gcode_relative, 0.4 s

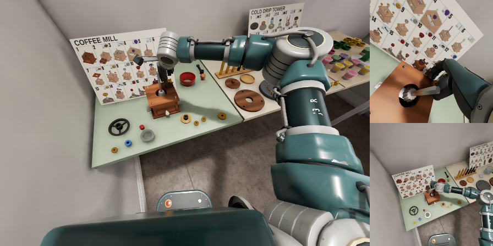R 622 58 120, -1 1 -100, 97 26 -1, 29, tips 15 24 124, 24 69 125, 7 69 125, -10 40 66, -21 39 59. Base. Camera 124 -5 514, 54 -4 -84, -7 -100 0

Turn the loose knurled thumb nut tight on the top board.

G91 G1 X26.4 Y-27.1 Z-0.1 A0.0 B0.0 C0.0 S28.0
M100 (thumb) -1.2 -0.3 0.0
M100 (base) 0.1 0.1 -0.1
